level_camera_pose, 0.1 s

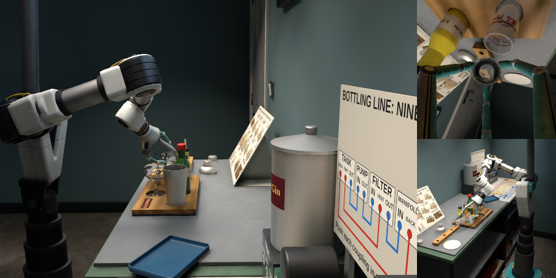R -157 375 1535, 44 67 60, -77 -6 63, 51, tips 0 -32 198, 29 15 199, -27 16 198. Base. Camera 481, 0 19 98, 100 2 0
R461594634544567560423494563051t500500500i500500500m500500500 B500500500

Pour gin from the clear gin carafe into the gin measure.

R461594634544567560423494563036t501528492i463476485m532477487
